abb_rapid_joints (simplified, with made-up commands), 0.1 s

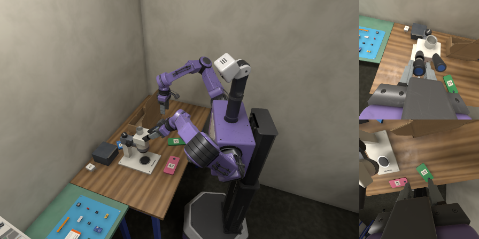R joints 146 60 53 120 -27 -108 103, 409 -239 287, 1 0 -100, -29 -96 0, 45. L joints 151 27 61 132 -78 -62 107, 435 14 313, 68 -20 -71, -28 -96 0, 30. Torso joints 740. Base. Camera 262 822 1084, 4 -77 -63, -100 -6 2
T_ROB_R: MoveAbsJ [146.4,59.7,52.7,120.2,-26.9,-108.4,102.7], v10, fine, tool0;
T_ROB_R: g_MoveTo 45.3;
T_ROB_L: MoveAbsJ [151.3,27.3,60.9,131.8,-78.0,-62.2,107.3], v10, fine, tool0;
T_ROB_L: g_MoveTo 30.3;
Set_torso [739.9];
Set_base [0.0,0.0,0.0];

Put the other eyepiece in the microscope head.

T_ROB_R: MoveAbsJ [146.4,59.6,52.7,120.1,-26.9,-108.4,102.7], v10, fine, tool0;
T_ROB_L: MoveAbsJ [150.4,26.1,60.3,131.2,-79.6,-61.8,108.3], v50, fine, tool0;
T_ROB_L: g_MoveTo 20.5;
Set_base [0.1,0.0,0.0];
